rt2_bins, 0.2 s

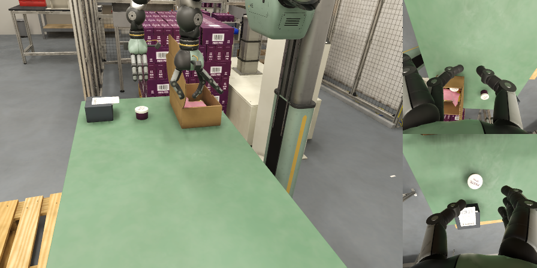R 611 -80 198, 0 6 -100, -1 100 6, 71, tips 0 -16 145, 23 65 146, 0 72 146, -23 66 147. L 474 296 240, -1 1 -100, 100 1 -1, 24, tips 0 22 145, 23 -103 129, 0 -20 147, -23 -102 129. Base. Camera 667 1181 587, -23 -85 -48, -97 24 4

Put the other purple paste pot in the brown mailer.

0 128 128 95 128 129 128 111 128 128 128 128 128 128 128 128 128 128 128 128 128 128 128 128 128 128 206 128 128 128 128 128 128 128 128 128 128 128 128 128 128 128
